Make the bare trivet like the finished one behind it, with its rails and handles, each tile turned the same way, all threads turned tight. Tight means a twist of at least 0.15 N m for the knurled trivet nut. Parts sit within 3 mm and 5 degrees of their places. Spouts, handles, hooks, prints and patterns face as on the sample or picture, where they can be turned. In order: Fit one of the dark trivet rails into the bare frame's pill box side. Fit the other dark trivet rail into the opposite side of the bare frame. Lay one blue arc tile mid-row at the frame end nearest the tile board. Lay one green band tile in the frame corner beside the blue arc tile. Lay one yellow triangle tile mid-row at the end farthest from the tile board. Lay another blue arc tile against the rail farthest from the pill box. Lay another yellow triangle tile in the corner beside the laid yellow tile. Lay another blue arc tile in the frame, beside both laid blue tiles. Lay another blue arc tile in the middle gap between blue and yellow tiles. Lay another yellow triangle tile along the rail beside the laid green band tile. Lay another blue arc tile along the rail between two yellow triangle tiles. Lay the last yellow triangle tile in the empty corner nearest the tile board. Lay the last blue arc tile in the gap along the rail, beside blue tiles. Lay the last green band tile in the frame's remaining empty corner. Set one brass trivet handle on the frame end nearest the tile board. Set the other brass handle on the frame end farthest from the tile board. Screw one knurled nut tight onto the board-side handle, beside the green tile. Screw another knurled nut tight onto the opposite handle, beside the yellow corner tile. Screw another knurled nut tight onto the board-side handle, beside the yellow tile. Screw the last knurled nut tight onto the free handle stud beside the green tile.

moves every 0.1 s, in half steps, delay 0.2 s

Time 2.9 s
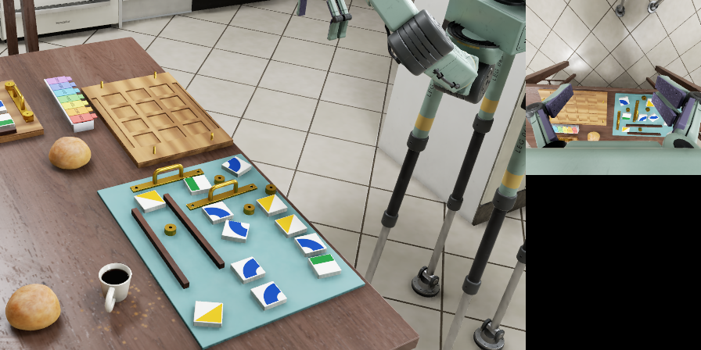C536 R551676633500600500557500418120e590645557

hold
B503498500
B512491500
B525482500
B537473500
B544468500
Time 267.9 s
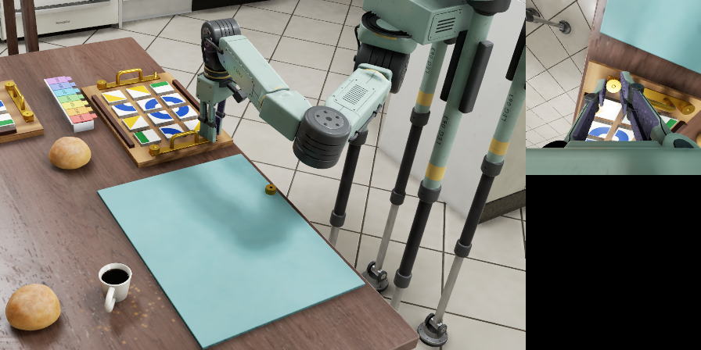C536 R496739612500600500439500421022e549690539

R500500500500392500500
R500500500500384500500
R500500500500384500500
R500500500500382500500e499488502
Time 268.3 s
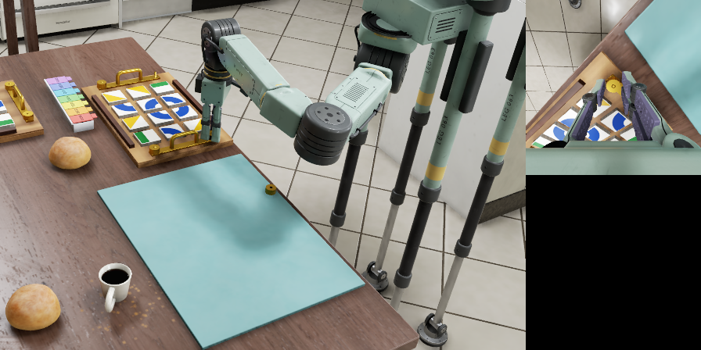C536 R496739612500600500501500400027e549687539

R500500500500384500500
R500500500502384501500
R498500499502384501500
R498500499500382500500
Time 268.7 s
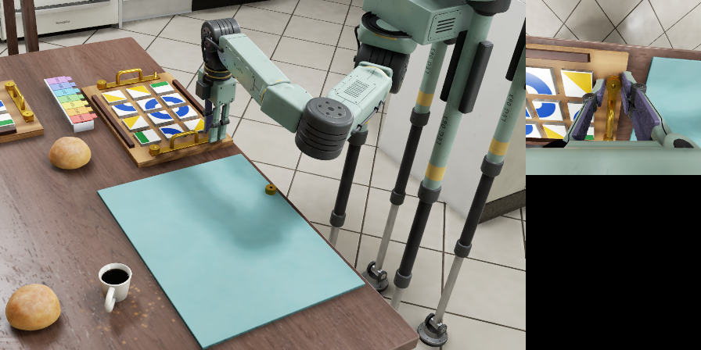C536 R496739612500600499574500433027e550684539

R500500500500384500500e499488502
R500500500500382500500
R500500500500382500500
R501500498500384500500
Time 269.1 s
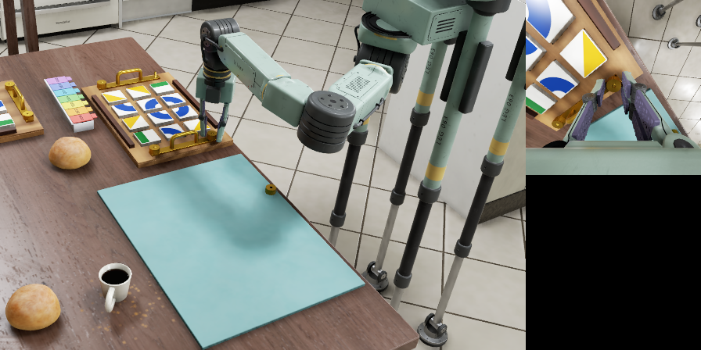C536 R496739612500600500600500510027e550681539

R500500500502384501500
R500500500502382501500
R501500498500382500500
R501500498500384500500
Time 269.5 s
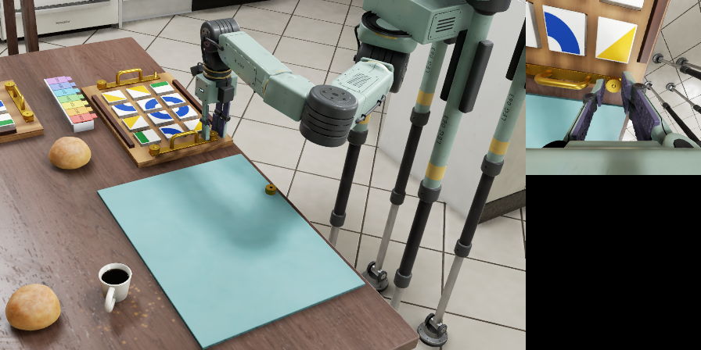C536 R496739612500600500560500580027e551677540

R502498501500382500500
R502498501500382500500e503480503
R500500500500384500500
R500502500500382500500
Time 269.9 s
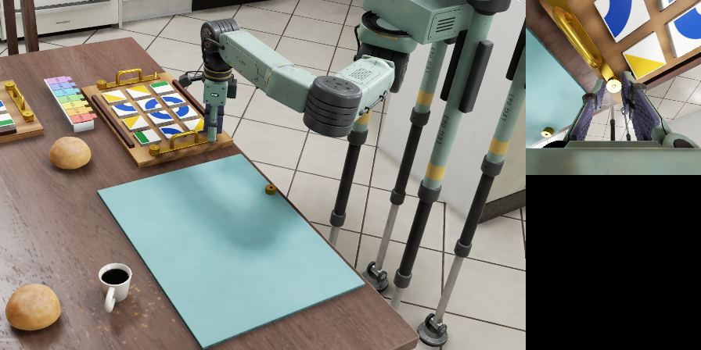C536 R496739612500600500471500596027e552672540

R500500500500382500500
R500500500500382500500
R500500500500386500500
R500500500500400500500e502480505
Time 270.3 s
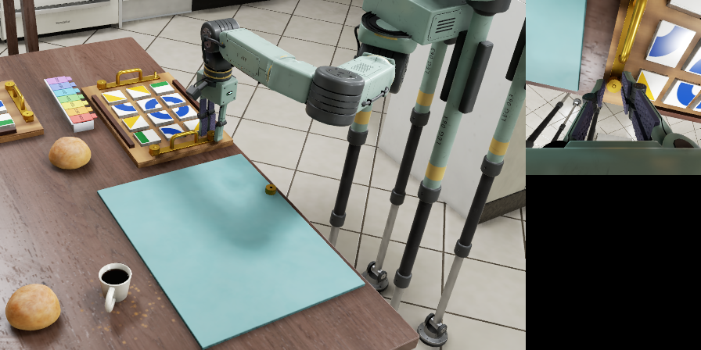C536 R496739612500600500415500552027e552666542

R502498501500424500492
R500498500502484501500
R500500500500542500500
R500500500500586500500
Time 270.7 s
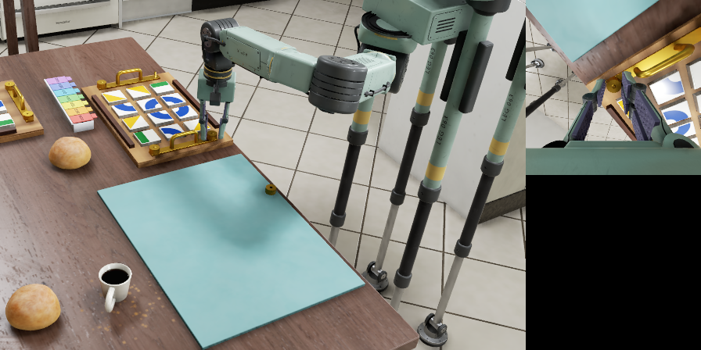C536 R496739612500600500400500493024e553663542

R500500500500606500500
R500502500500616500495
R500502500500618500500
R500500500500620500500e497534492
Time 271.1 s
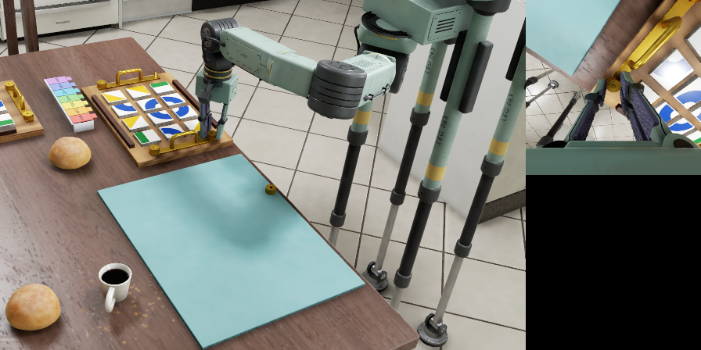C536 R496739612500600500419500559022e552667541

R500500500500620500500
R500500500500620500500
R500500500500618500500
R500502500500618500500
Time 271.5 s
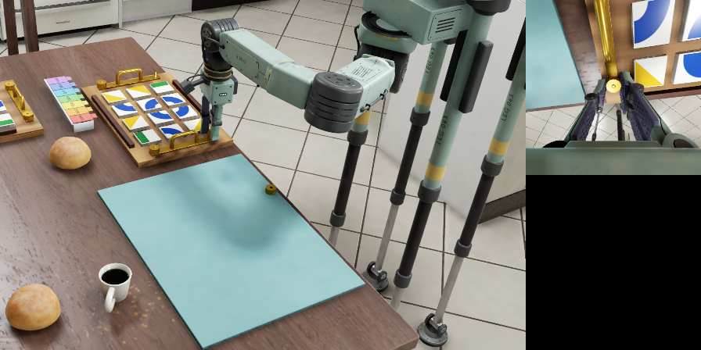C536 R496739612500600500490500600022e551673540

R500502500500616500500
R500500500498618499500e494526498
R500500500498616499500
R500500500500620500500
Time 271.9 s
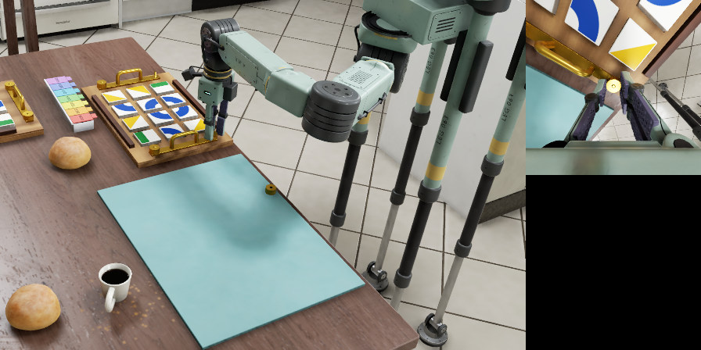C536 R496739612500600500566500575022e551678540

R500500500500618500500
R500500500500616500500
R500502500500618500500
R500500500500616500500
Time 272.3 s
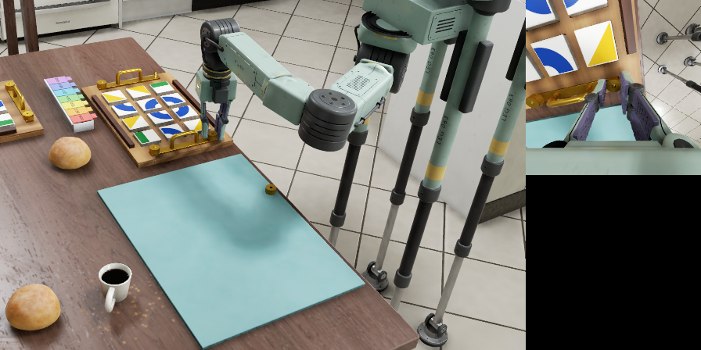C536 R496739612500600500600500500022e550682539

R500500500500616500500e495522502
R500500500500618500500
R500500500500616500500
R500500500500618500500
